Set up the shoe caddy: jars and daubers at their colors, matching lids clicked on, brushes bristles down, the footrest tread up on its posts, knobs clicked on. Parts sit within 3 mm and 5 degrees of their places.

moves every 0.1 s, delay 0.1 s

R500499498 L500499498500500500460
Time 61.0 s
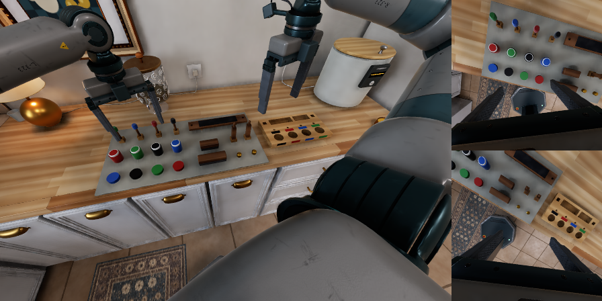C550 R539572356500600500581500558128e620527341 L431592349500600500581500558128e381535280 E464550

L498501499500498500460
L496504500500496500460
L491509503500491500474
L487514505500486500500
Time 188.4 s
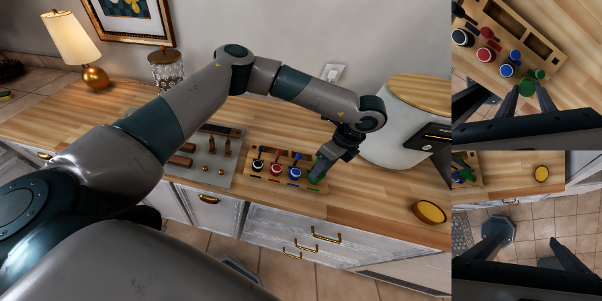C550 R630572245500600500586500449128e649527166 L583629329500600501587499550044e503548357 E530550

hold
hold
L498504499
L499510499
L499514499
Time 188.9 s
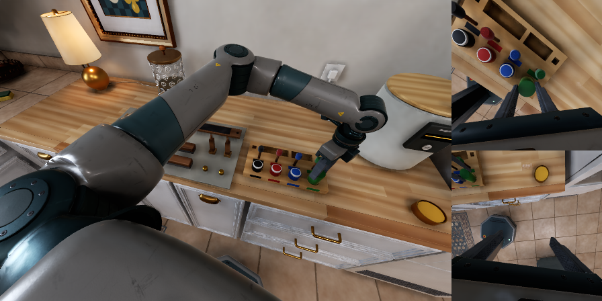C550 R630572245500600500586500449128e649527165 L583629329500600501587499550044e503548357 E530550

L498514500
L498509500
hold
hold
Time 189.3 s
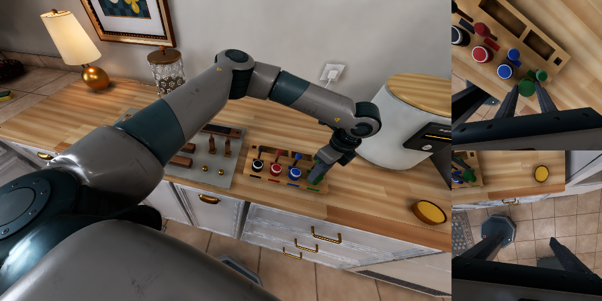C550 R630572245500600500586500449128e649527165 L583634329501600500587499550044e503551356 E530550

hold
L498500500500501500520
hold
hold
hold
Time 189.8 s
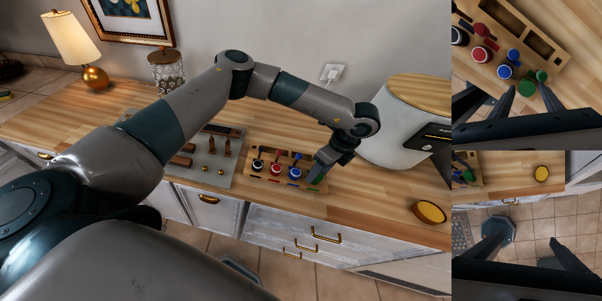C550 R630572245500600500586500449128e649527165 L582634329500600501587499550064e503551357 E530550

L499495499
L499488499
L499476499
L499464500
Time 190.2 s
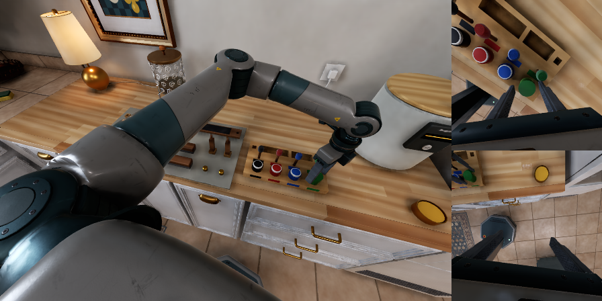C550 R630572245500600500586500449128e649527165 L583632329500600500587499549064e503550356 E530550

L496458500
L491459501
L479466504e483476507
L463475509
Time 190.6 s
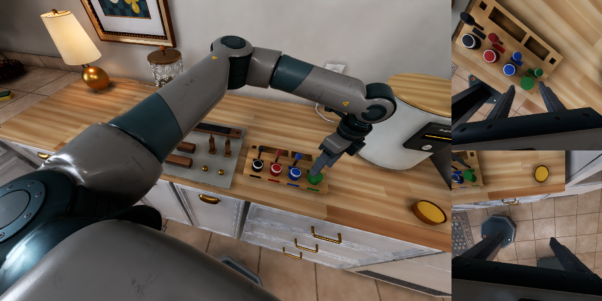C550 R630572245499600500586500449128e649527166 L582620329501600501587499549064e501544357 E530550

L447484513
L435492516
L428497517
L426500517
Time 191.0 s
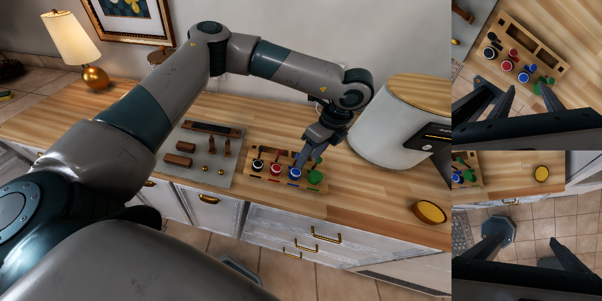C550 R630572245499600500586500449128e649527166 L566615333501600501587498549064e489538363 E530550

L425501517
L425502517
L425502518e426500510
L425502518
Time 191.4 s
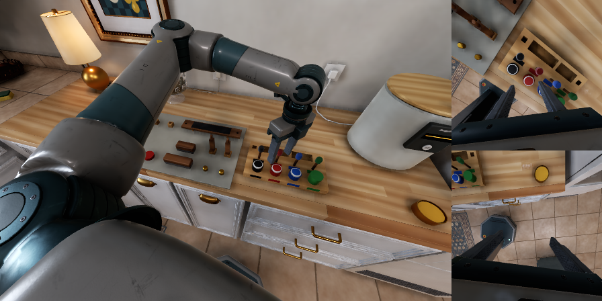C550 R630572245499600500586500449128e649527165 L543616339501600501587498549064e466538369 E530550

L425502517
L425502517
L425502517
L425503517e422504487
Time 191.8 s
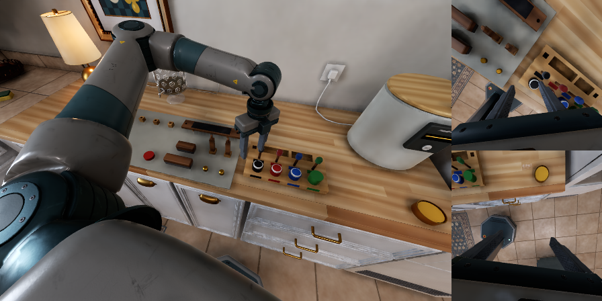C550 R630573245499600500586500449128e650527165 L520617345501600501587498549064e442539370 E530550

L425503516
L425503516
L425503515
L425504515
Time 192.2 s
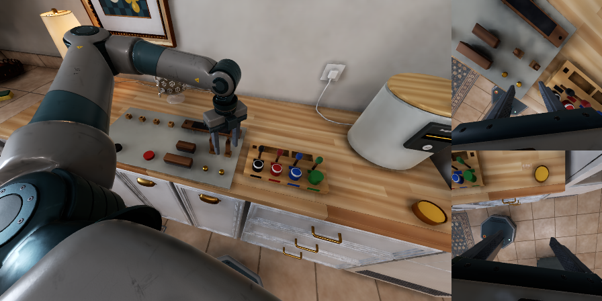C550 R630572245499600500586500449128e650527165 L497617351501600501587499549064e416541365 E530550

L425505515
L426505515e430511458
L426505515e434509454
L426505515500499501500
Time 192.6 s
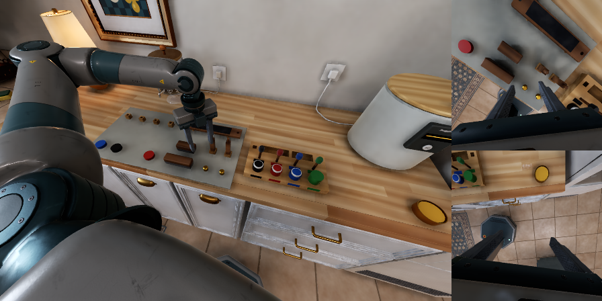C550 R631572245499600500586500449128e650527165 L474619356501600500587499549064e391545354 E530550

L426505515
L426506514
L426506514
L426506514
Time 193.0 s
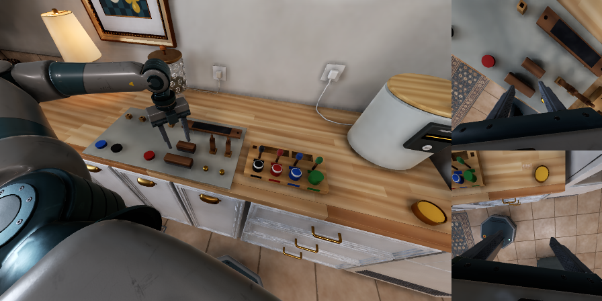C550 R631572245499600500586500449128e650527165 L451621361501600500587499550064e371549337 E530550

L426506514
L426506514
L425506514
L425506514e477511454
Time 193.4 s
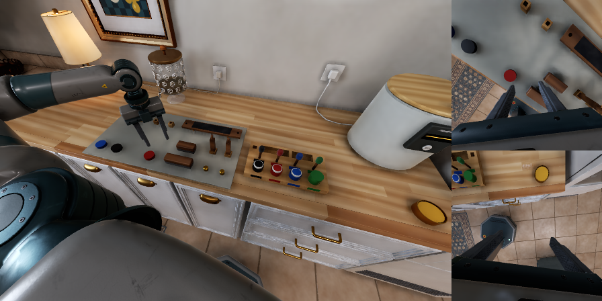C550 R631572245500600500586500449128e650527166 L427623366501600500587499550064e358553320 E530550

L425505513
L426505513
L426506513
L426506513e490507472
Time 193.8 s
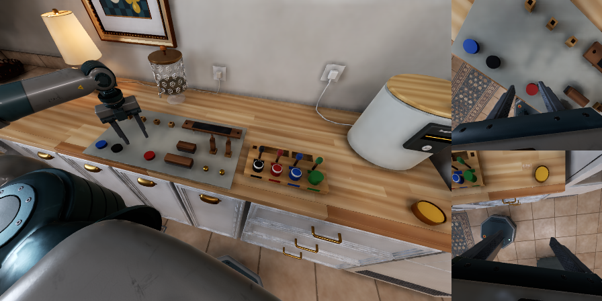C550 R631573245500600500586500449128e650527166 L404625371501600500587499550064e351556306 E530550

L426506513
L426506513
L426506512
L427507513e498502493
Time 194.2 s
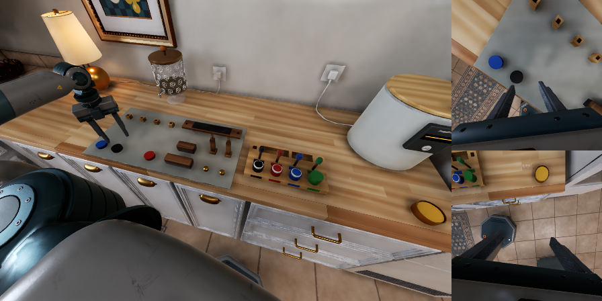C550 R631573245500600500586500449128e651527166 L381628375501600500587499550064e348558297 E530550

L431509512e499502497
L439512511e500501500
L453515508e501502504
L469516505
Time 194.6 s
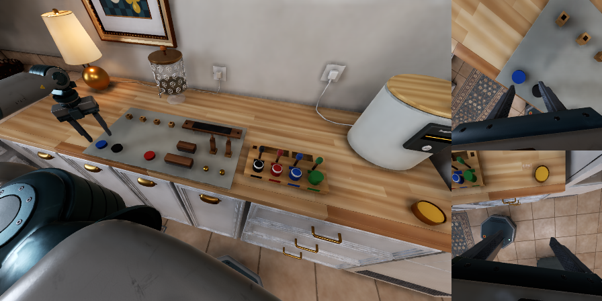C550 R631573245500600500586500449128e651527166 L359631379501600500587499550064e347558295 E530550

L484513503
hold
L498503500
hold
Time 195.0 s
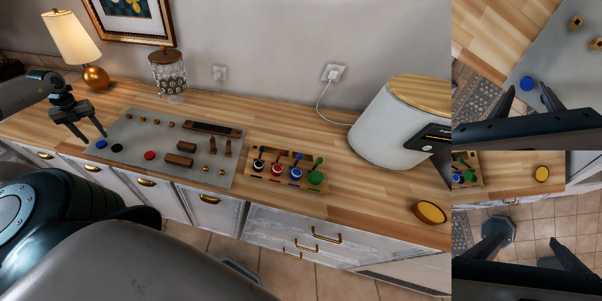C550 R631572245500600500586500449128e651527166 L353635381501600500587499550064e348559296 E530550

hold
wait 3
L501499498
L503499498
hold
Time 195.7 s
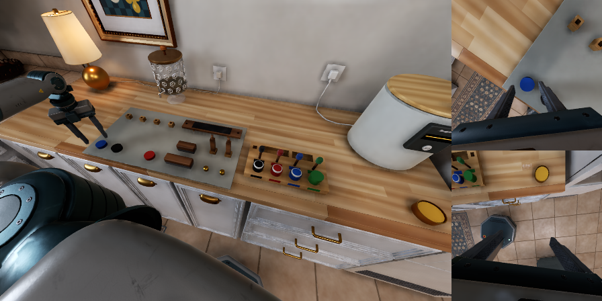C550 R631572245500600499586500449128e651527166 L353636381500600500587499550064e347559296 E530550

hold
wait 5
L500503499500501500500
L500509498
L500517498
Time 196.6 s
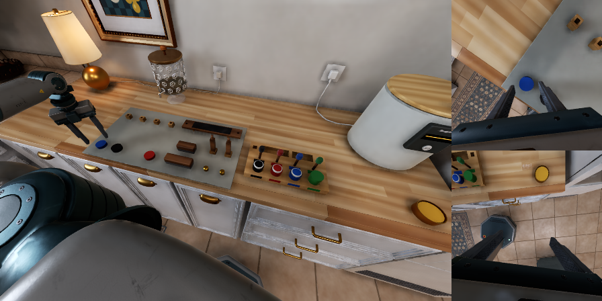C550 R631572245500600500586500449128e651527166 L354636380500600500587499550064e347558296 E530550

L500522498
L500521499500500500500
L500517499
L500510499
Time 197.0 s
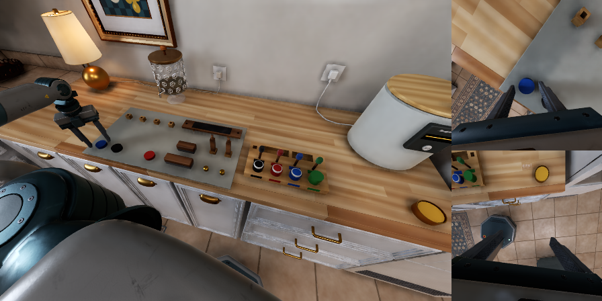C550 R631572245500600500586500449128e651527166 L354642380500600500587500549064e348558297 E530550

hold
hold
hold
hold
L500499499500500500460
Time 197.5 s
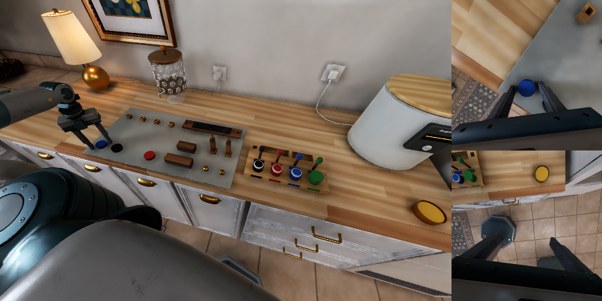C550 R631572245500600500586500449128e651527166 L354645380500600500587500549064e348558298 E530550

L500499499500500500460
L500499499500500500460
L500499499500500500490
L500494499500500500490
L500487499500500500490
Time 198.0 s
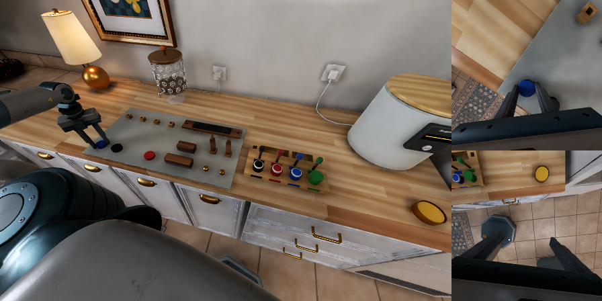C550 R631572245500600500586500449128e651527166 L354645380500600500587500549044e348558298 E530550

L503477498
L507470497e498500494
L519468495e498501493
L536471492e499501497
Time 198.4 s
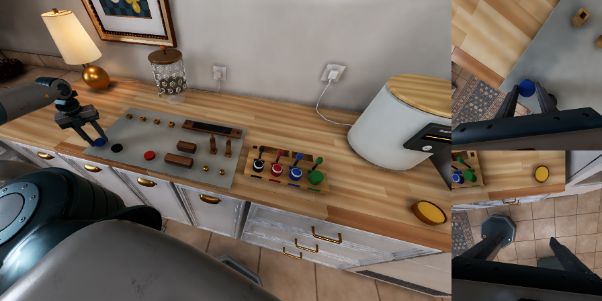C550 R631572245500600499586500449128e651527166 L355640380500600500587500549044e348558296 E530550

L553476489e500500500
L565482486e501500503
L572487485e502501506
L575489484
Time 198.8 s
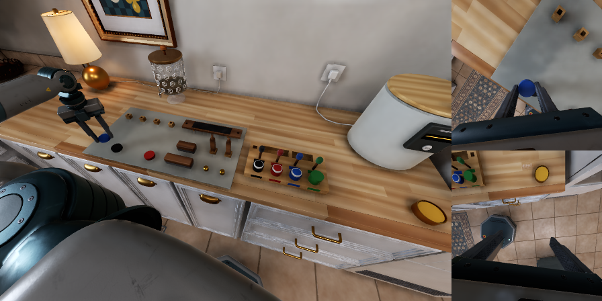C550 R631572245500600499586500449128e651527166 L368632378500600500587500549044e347558295 E530550

L576491484
L576491483
L576492483
L576491483e513495533
